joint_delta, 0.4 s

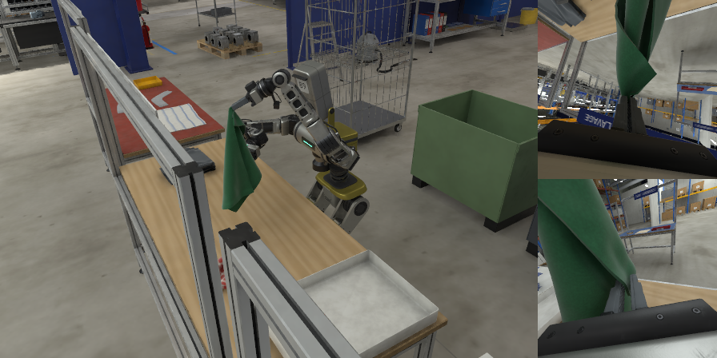R joints 91 23 -76 115 -156 65 72, 516 63 1131, 85 50 -16, 51 -86 0, 11. L joints 133 29 -67 61 -82 84 10, 509 128 1406, 71 -49 -50, 57 82 0, 3. Torso joints 334. Base. Camera 1058 1549 1977, -37 -78 -51, -89 46 -6

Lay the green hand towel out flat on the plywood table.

R499504501502501498499497 L500500500500500500500501 B500500500
